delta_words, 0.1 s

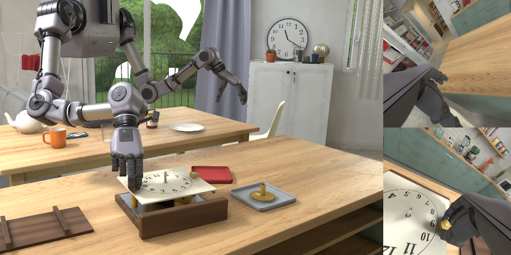R -135 359 899, -1 100 0, 22 0 -98, 17, tips 15 30 124, 22 63 125, 5 61 124, -11 40 62, -27 38 56. L 178 276 1680, 0 100 0, -95 0 30, 96, tips 15 12 123, 26 -105 124, 5 -106 125, -16 -106 122, -40 -102 103. Base. Camera 1301, 1 23 97, 100 -2 0

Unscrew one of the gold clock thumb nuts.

R up 1 away 1 ccw 27 close 15t502520493i499487496m500492497r500500497l500500499 L right 0 tipaway 0 B500500500
